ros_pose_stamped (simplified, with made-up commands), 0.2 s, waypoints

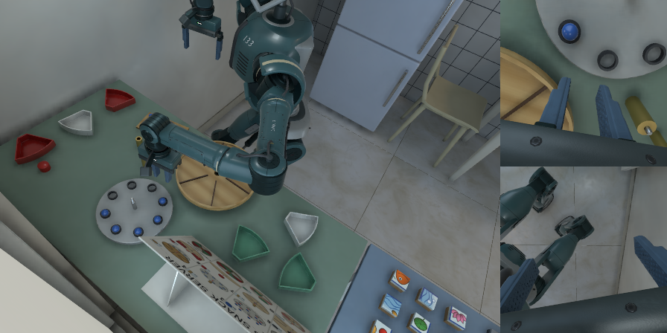R 262 -38 241, 0 2 -100, 90 -44 -1, 110. L 375 383 80, 1 0 -100, 87 -50 1, 31. Base. Camera 266 925 870, -16 -58 -79, -99 8 14
right_pose: {position: {x: 0.2617, y: -0.0375, z: 0.2414}, orientation: {x: -0.850, y: -0.527, z: -0.005, w: 0.007}}
right_gripper: {position: 0.1100}
left_pose: {position: {x: 0.3746, y: 0.3826, z: 0.0800}, orientation: {x: 0.866, y: 0.501, z: 0.002, w: 0.002}}
left_gripper: {position: 0.0306}
base: {forward: 0.0000, left: 0.0000, turn_left: 0.000}

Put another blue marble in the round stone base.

right_pose: {position: {x: 0.2617, y: -0.0377, z: 0.2414}, orientation: {x: -0.850, y: -0.527, z: -0.005, w: 0.007}}
left_pose: {position: {x: 0.3745, y: 0.3157, z: 0.0858}, orientation: {x: 0.865, y: 0.501, z: 0.000, w: 0.002}}
left_gripper: {position: 0.0311}
base: {forward: 0.0001, left: -0.0001, turn_left: 0.000}
